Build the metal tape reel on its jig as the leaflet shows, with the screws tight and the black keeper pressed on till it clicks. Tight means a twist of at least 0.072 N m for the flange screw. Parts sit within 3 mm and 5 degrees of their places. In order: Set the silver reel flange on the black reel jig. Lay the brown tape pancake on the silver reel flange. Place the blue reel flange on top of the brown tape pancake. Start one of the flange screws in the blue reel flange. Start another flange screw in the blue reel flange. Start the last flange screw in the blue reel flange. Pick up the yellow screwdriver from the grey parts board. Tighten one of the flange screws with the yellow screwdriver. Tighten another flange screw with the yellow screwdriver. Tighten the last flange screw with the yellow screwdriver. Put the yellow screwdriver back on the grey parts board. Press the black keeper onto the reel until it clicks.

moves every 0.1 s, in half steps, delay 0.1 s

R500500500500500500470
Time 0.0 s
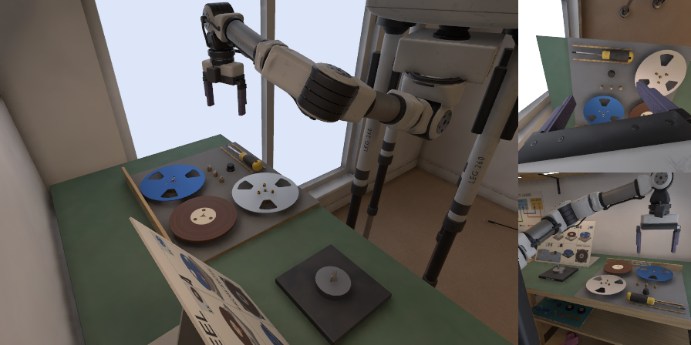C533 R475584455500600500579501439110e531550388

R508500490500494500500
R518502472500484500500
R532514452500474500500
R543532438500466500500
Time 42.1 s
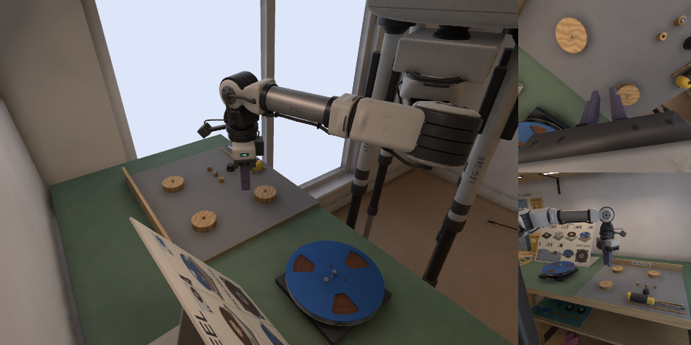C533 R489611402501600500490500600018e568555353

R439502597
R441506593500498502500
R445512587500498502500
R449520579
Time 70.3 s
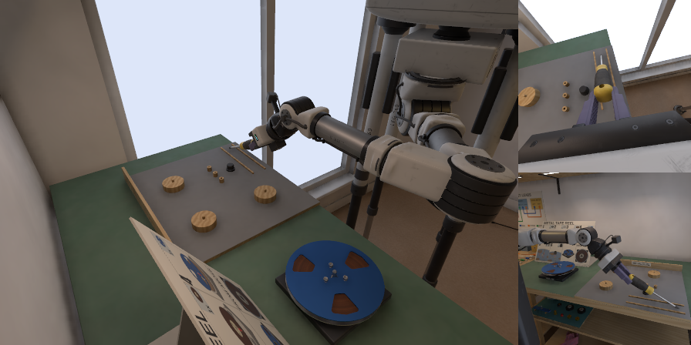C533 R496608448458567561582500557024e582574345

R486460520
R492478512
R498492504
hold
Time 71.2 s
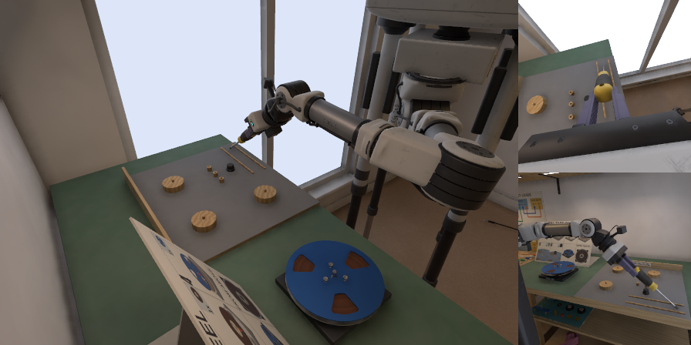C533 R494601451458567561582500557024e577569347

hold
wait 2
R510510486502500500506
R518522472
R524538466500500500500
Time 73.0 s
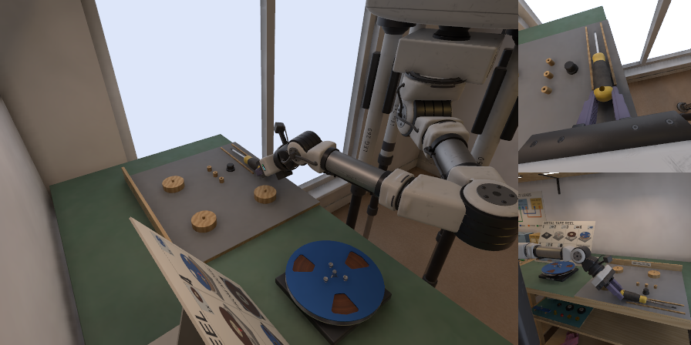C533 R500628441457566562582500557024e591587343

hold
R500502500498500498515
hold
hold
hold
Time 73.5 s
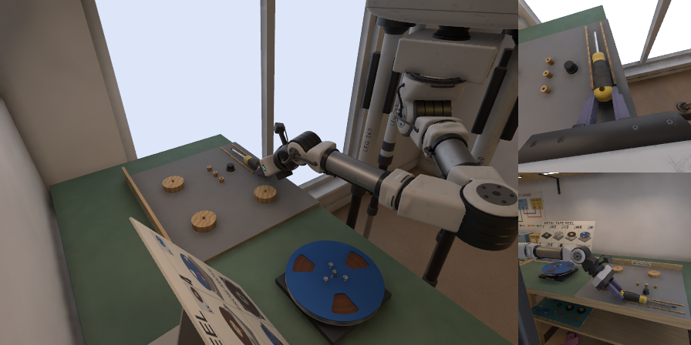C533 R501628441457566561582500557027e591586343

hold
hold
hold
hold
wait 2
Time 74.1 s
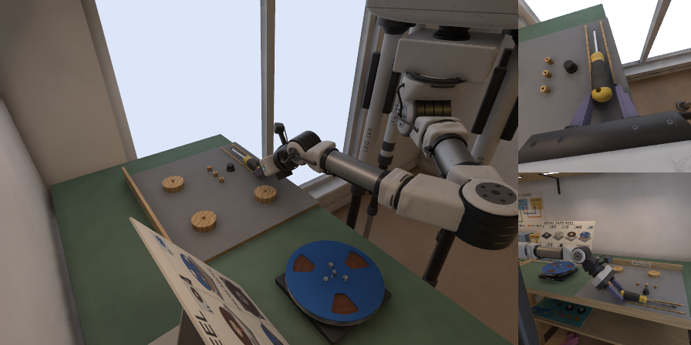C533 R501628441458567561582500557039e591586343

R494500506500502500500
R486500510500504500500
R486504512
R490506510
hold
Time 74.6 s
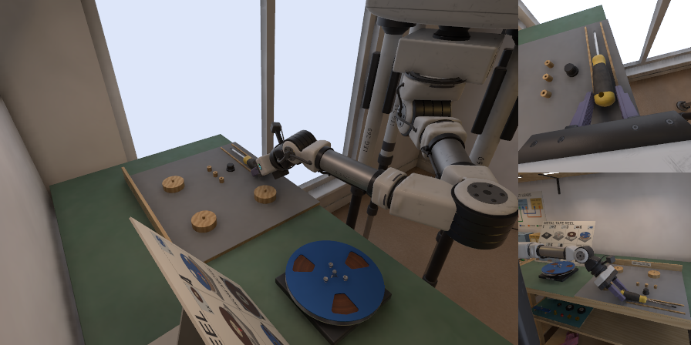C533 R498628443459567562583500556039e588586344

R498504502
R500504500
hold
R500504500500500500497
hold
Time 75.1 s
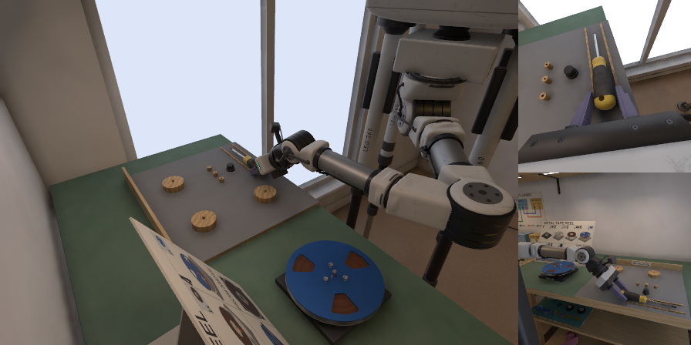C533 R498628444458567562583501556039e587586344

hold
hold
R502504500500500498497
hold
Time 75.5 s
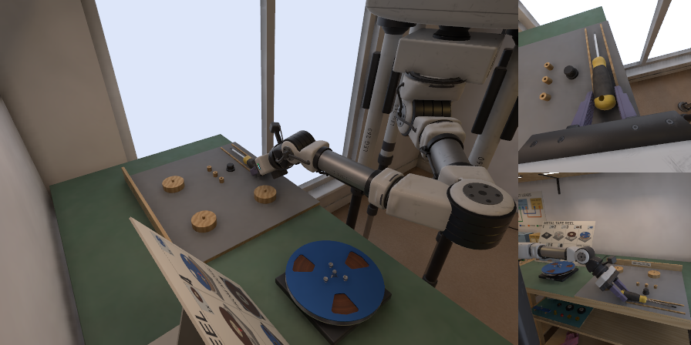C533 R498628444458566562583501556033e587587344

R500504498498500498497
hold
hold
R500504500500498498496
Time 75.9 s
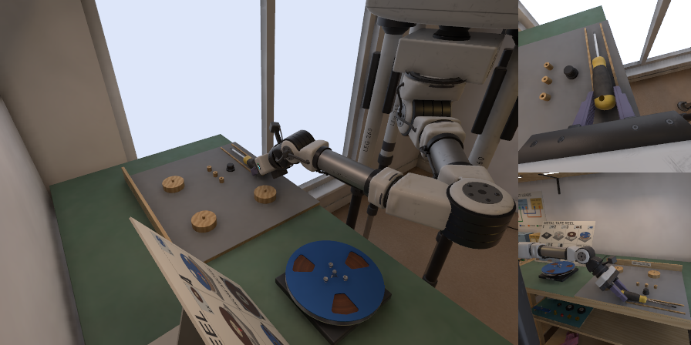C533 R498628444458567562583500555033e586586344

R502504500500498500509
R502504500500500500500
hold
hold
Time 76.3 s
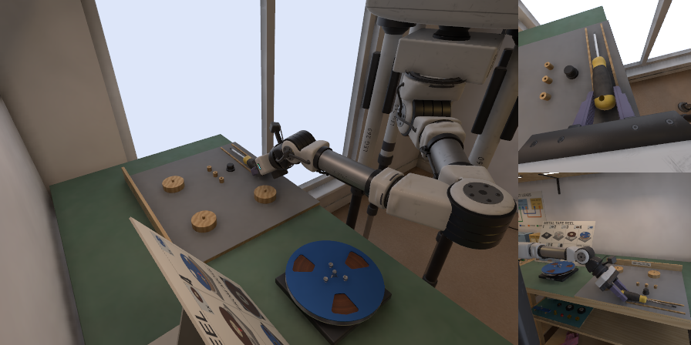C533 R498628444458566562583501556033e587586344

hold
hold
R500502500
R500500500
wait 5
R500480500
R498458502
R496444506
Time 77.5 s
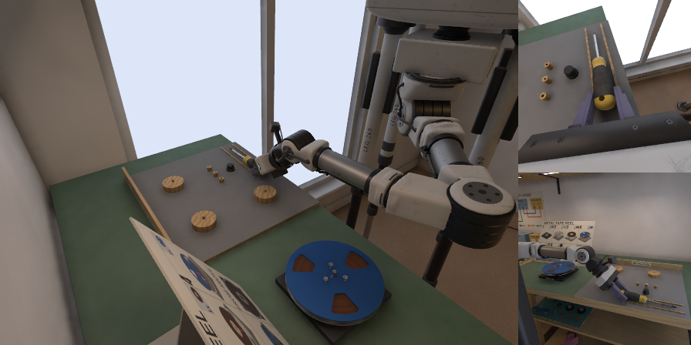C533 R498627444458567562583500556033e586586344

R494440510
R492440512
R490440516
R486442520
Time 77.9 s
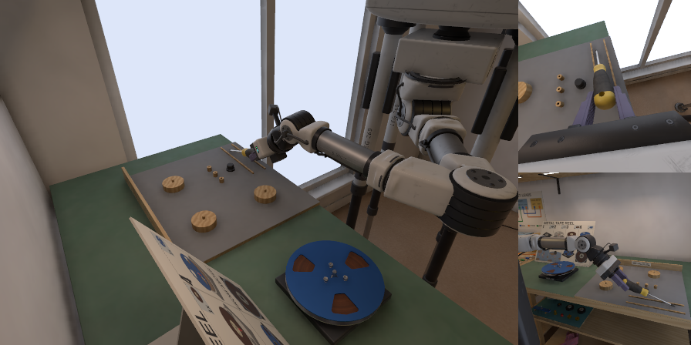C533 R497615445459567562583500556033e584579344

R484444522
R484452522
R488462518
R492478510
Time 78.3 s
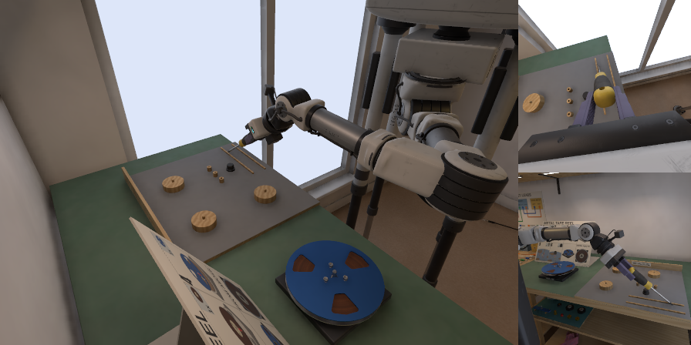C533 R494604450459567562583500556033e578573346

hold
hold
hold
R500500500500500500490
hold
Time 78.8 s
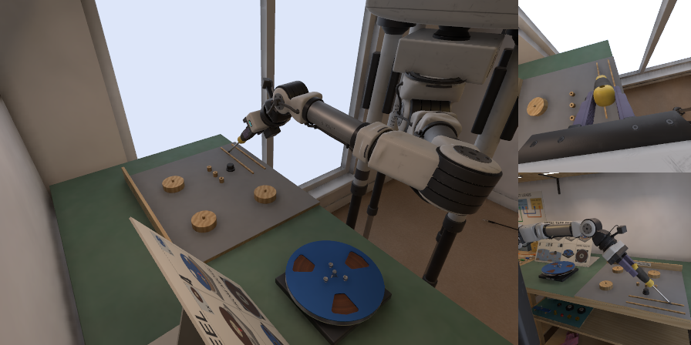C533 R493601451458567562583500556032e576571347

hold
hold
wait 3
R500500500500500500509
hold
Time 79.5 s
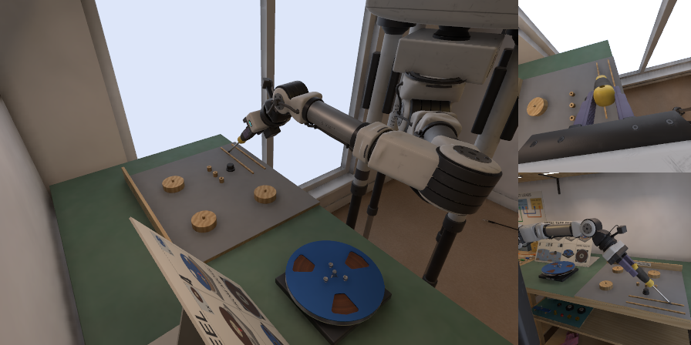C533 R493601451459567562583500556031e576571347

hold
hold
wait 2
R492500496
R486500490
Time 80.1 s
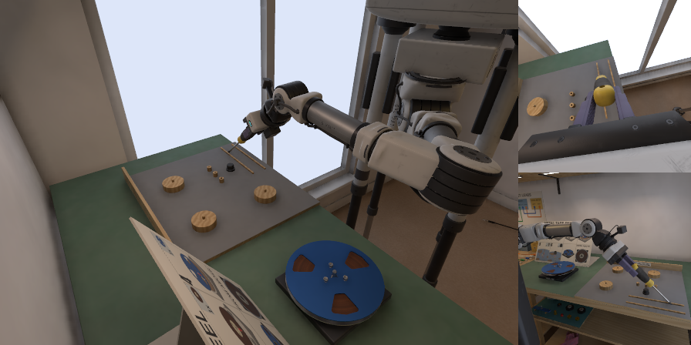C533 R493601451458567562583500556032e576571347

R480500486
R482500488
R488500492
hold
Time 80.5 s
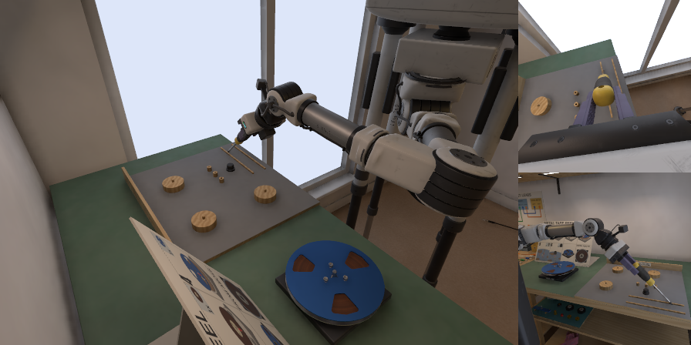C533 R489601449459567562583500555032e575573347

hold
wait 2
R500500500500498500490
hold
hold
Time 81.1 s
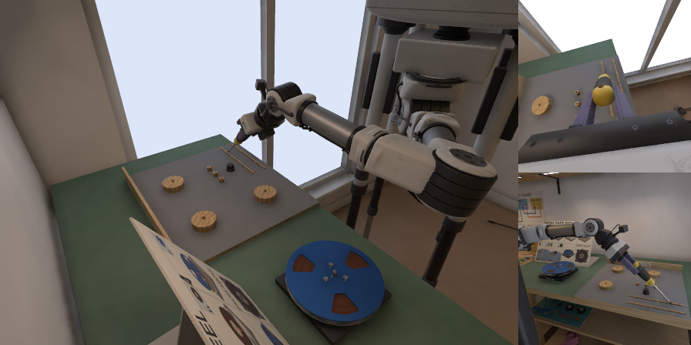C533 R489601448459567562583500556032e575573347

hold
hold
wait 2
R500478498492500496500
R502454494484498488500
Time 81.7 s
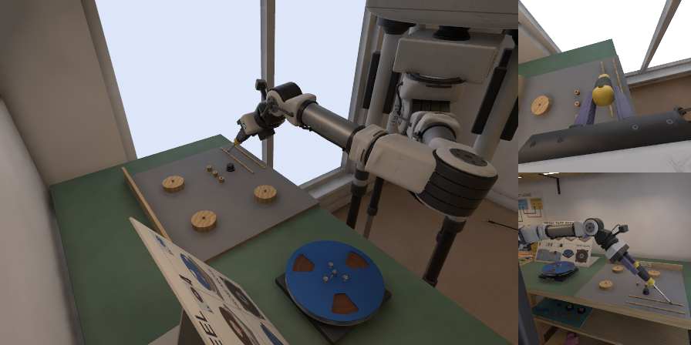C533 R489601448458567562583500556031e575572347

R506430482476486474500
R516418466474472458500
R527414444473450444500e486390542
R535418428475432438500e474440534
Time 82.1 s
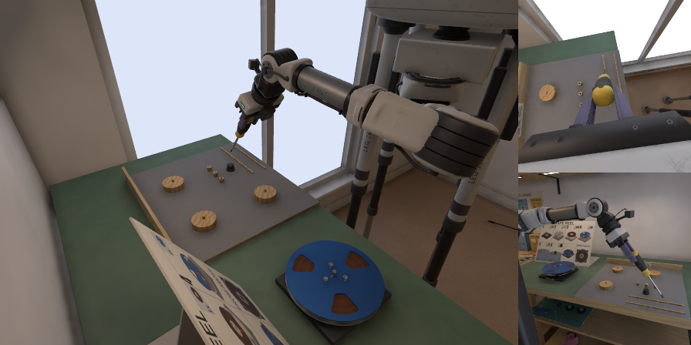C533 R491589445467581548577494564031e572554352

R539434414483416444500e482486514
R541450404490406452500e514492498
R543466396498398462500e544492486
R547476392500396468500e570482483
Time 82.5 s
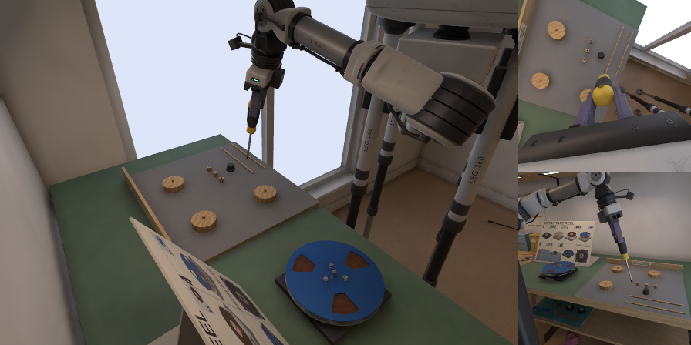C533 R499574426485597521517481597031e573545355

R547482390502394474500
R547484390500394476500e580480489
R547484390498394478500e576482493
R545484390498394478500e576472503
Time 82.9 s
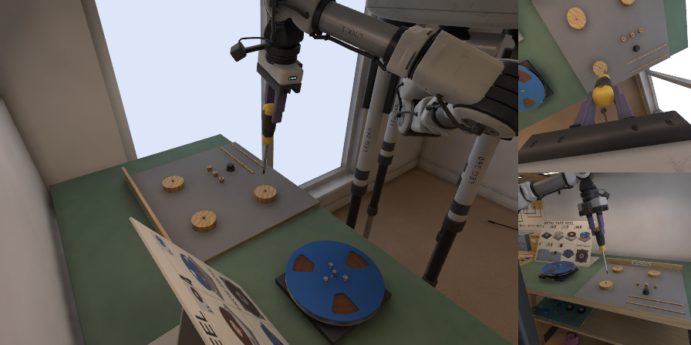C533 R509570404490599513444484581031e590541352

R547482390496392482500e570478503
R547480390494392484500e564482507
R545482390492394486500e562476513
R545484392492394488500e552484511
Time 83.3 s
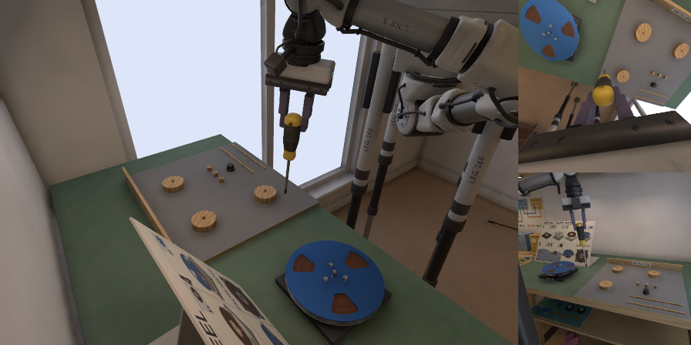C533 R517566384495600506404493528031e601538353

R545488396494394492500e550486510
R543494398496396494500e546496504
R541498404496400496500e540502502
R537504412498408498500e536500504
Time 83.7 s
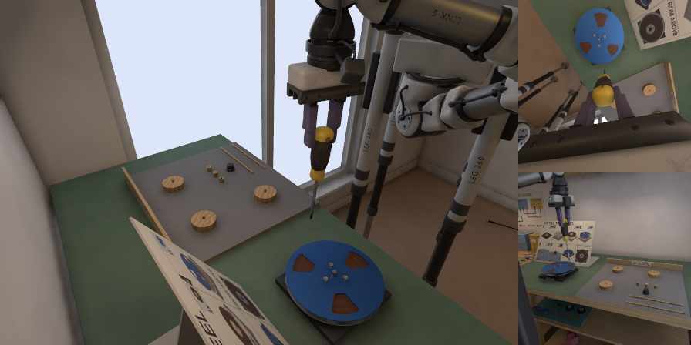C533 R526564362499600501411500455031e612535355

R529504430498426500500e530492510
R520502450498446500500
R510500474500472500500
R504500490500490500500
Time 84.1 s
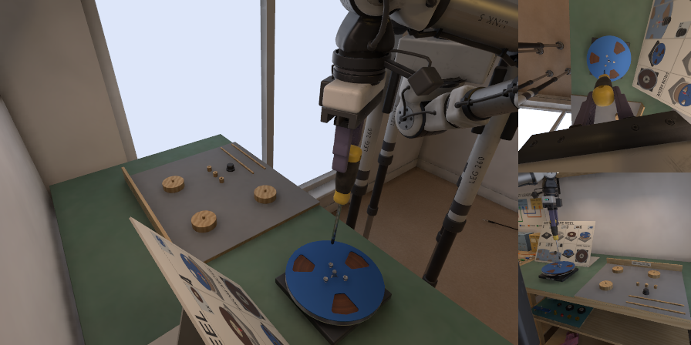C533 R533565346500600500450500413031e618534357

R500500500
hold
hold
hold
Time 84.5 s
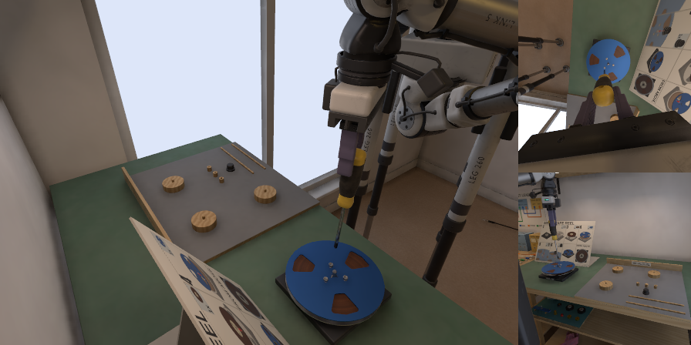C533 R533565346500600500451500413031e619534357

hold
R498520502500506500500
R498540504500512500500
R498546502502512500500
R498538502502510500500
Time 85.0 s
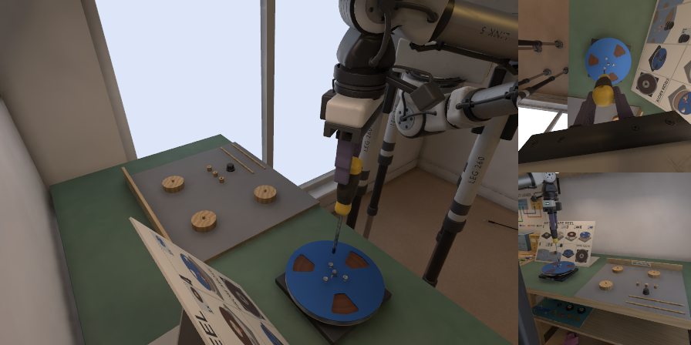C533 R533570347500600500447500415031e619535356

R498528500
R500520500
R500516500
R500516500
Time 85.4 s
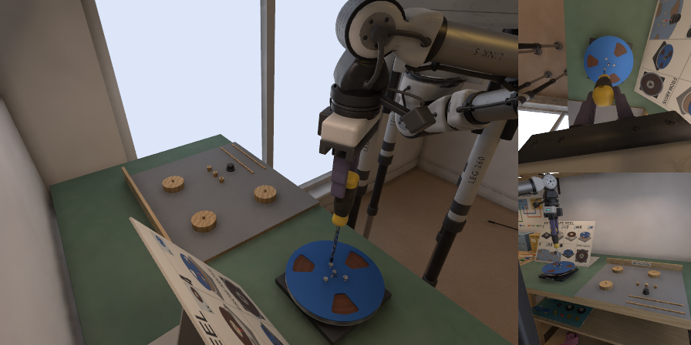C533 R532575347500600500444500417031e620539354

hold
R500504500
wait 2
R502504500500548500500
R502504500500596500500
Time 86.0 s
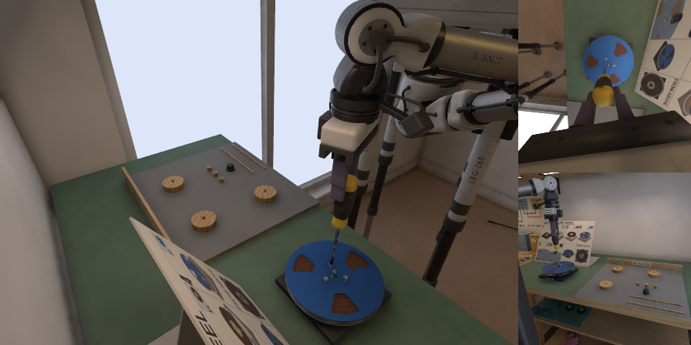C533 R532577347500600500444500417031e620539354

R502504500500622500500e490552474
R502504500500624500500
R502504498502624500500e496524490
R502504498502624500500e504500500
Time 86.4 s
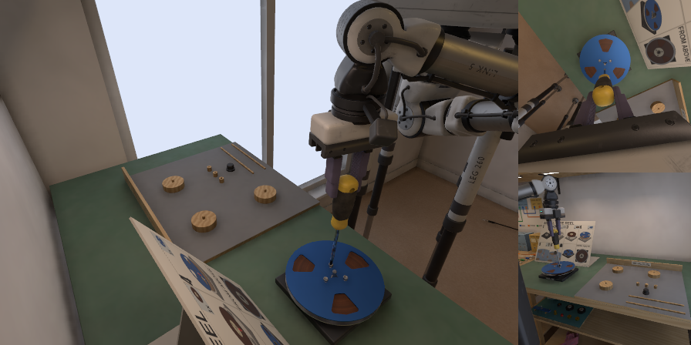C533 R533577347500600499401500488031e618548349

R502504498502624500500e504500500
R502504498500624500500e504496502
R502504498500624500500
R500504498500624498500e500502500
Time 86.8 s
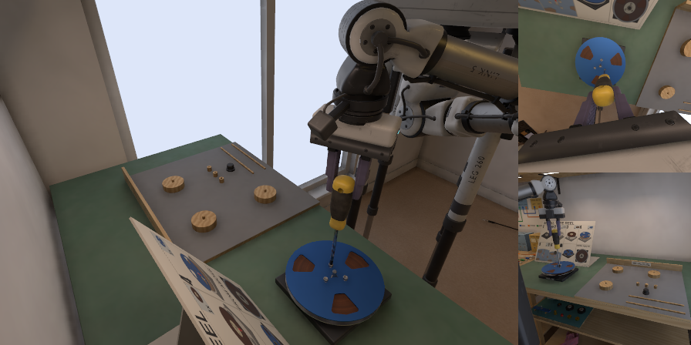C533 R533577346500600500420500560031e619547350

R500504496500624498500e498500500
R500504496500624498500e502494502
R500504496500624500500e500504498
R500504498500624500500e498500500
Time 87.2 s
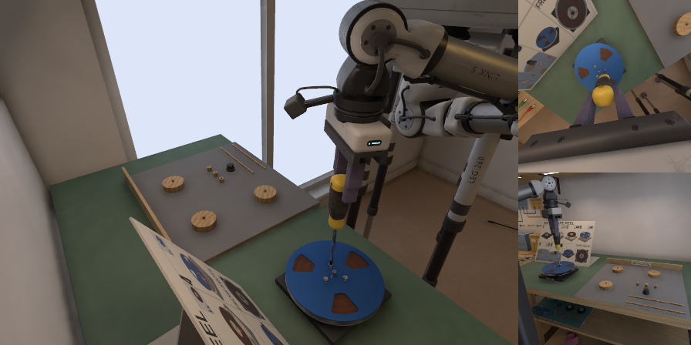C533 R533577346499600500495500600031e619548349

R498504498500624498500e498500500
R498504498500624498500e498498500
R498504498500624500500e498500500
R498504500500624500500e496504498
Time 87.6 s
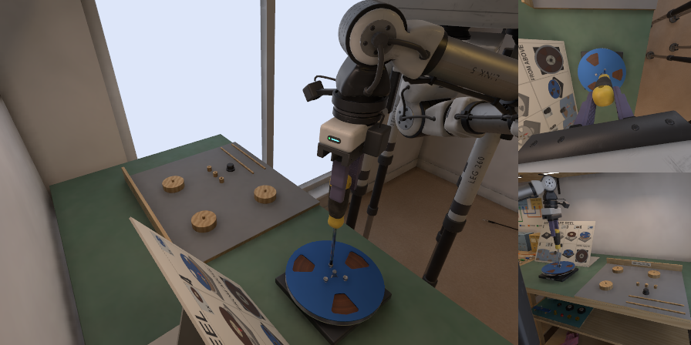C533 R533577346500600500574500568031e618548349

R498504500498624500500e500496502
R498504500500624500500e498502498
R498504500500624500500e500498500
R498504500500616500500e498504498
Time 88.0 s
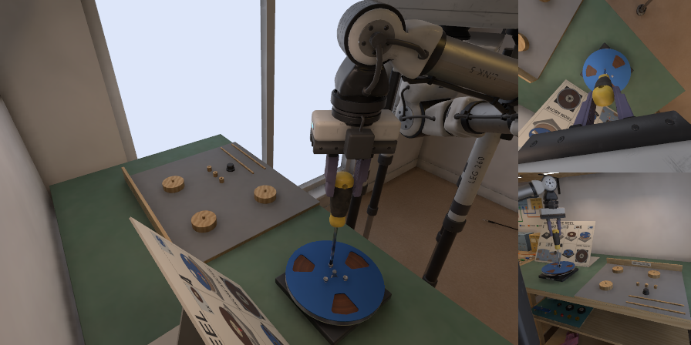C533 R532577346500600500599500487031e618548349

R498504502500574500500
R500504500500530500500
R500504500
hold
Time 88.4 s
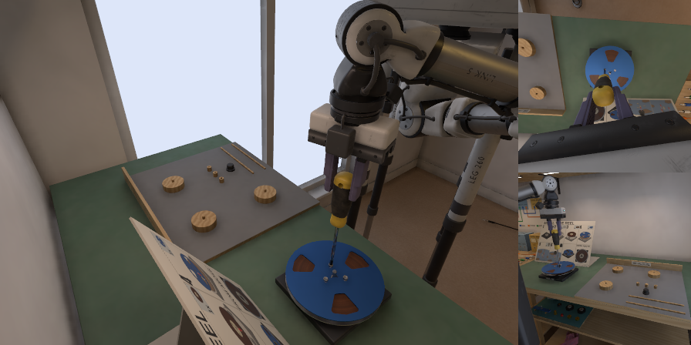C533 R532577346500600500578500437031e617549349

hold
R500496500500486500500
R500490500500468500500
R500490500500430500500
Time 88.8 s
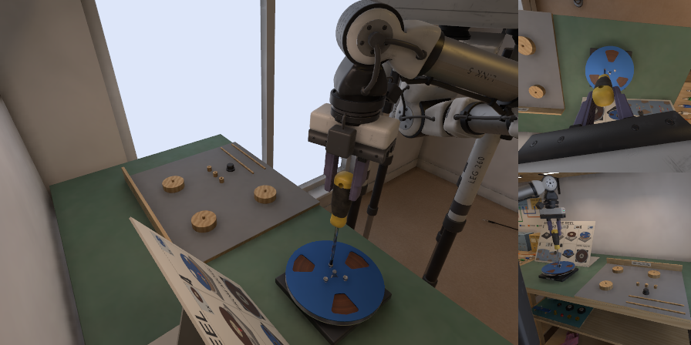C533 R532576346500600500582500442031e617548349

R500494500500396500500
R500498498498378500500e514448528
R502498498498376500500e510464520
R502498500500376500500e506482510
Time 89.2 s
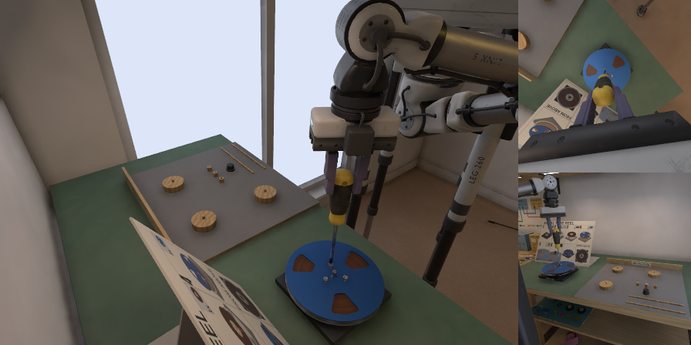C533 R532576346500600500599500511031e619541353

R502500500500374500500e502500500
R502500498500374500500e502500500
R502500500500374500500e502500500
R502498500498374500500e500504498
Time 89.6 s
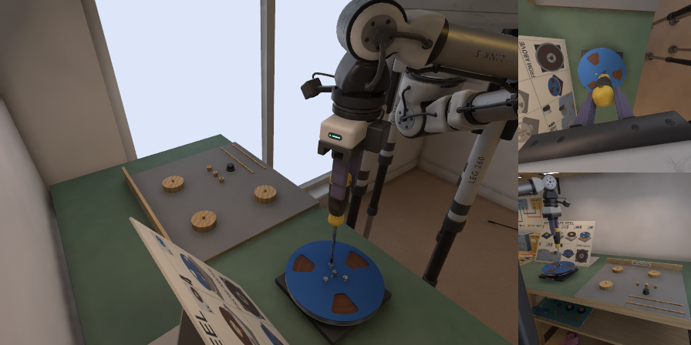C533 R533575346500600500554500584031e620539354

R502500502498374500500e502500500
R500500502500376500500e502498502
R502500502500374500500e500502498
R500500502500374500500e500498502
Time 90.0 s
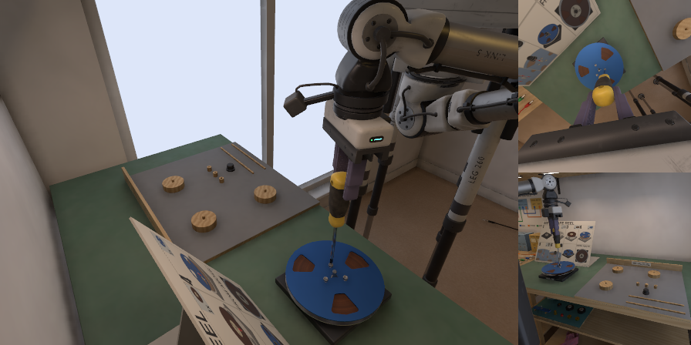C533 R533575346500600500469500595031e620539354

R500500502498374500500e500498502
R500498502498374500500e500496502
R500498502500374500500e500496502
R500500502500374500500e498502498
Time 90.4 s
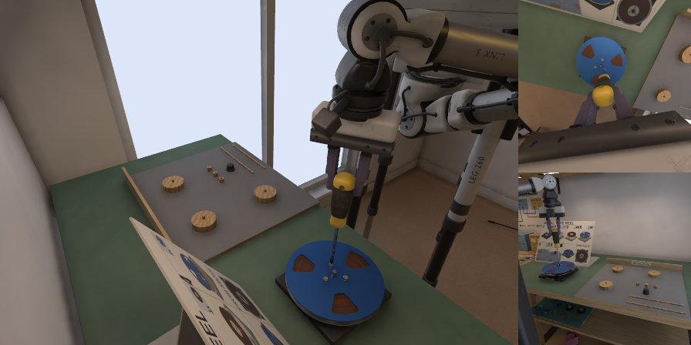C533 R533575346500600500406500535031e620539354

R500500500500374500500e496508496
R498500500500376500500e498498500
R498500500500380498500e496500498
R498500502500400498500e498498500
